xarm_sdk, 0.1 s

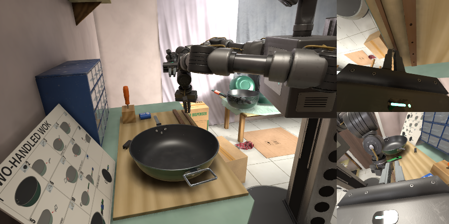R 587 -234 247, -9 96 -27, 100 9 0, 12. L 501 -166 59, -5 -28 -96, 98 -20 0, 7. Base. Camera 439 909 475, 15 -92 -36, -99 -14 -5
right.set_servo_cartesian([587.1, -233.8, 246.9, 179.6, -74.1, 95.7])
right.set_gripper_position(95)
left.set_servo_cartesian([500.8, -165.9, 59.0, 179.7, 16.5, 78.1])
left.set_gripper_position(54)
base.move(0.0, 0.0, 0.0)

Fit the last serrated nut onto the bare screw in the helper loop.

right.set_servo_cartesian([586.7, -233.7, 247.1, 179.5, -74.1, 95.7])
left.set_servo_cartesian([500.8, -165.5, 103.4, 179.8, 16.5, 78.1])
left.set_gripper_position(0)
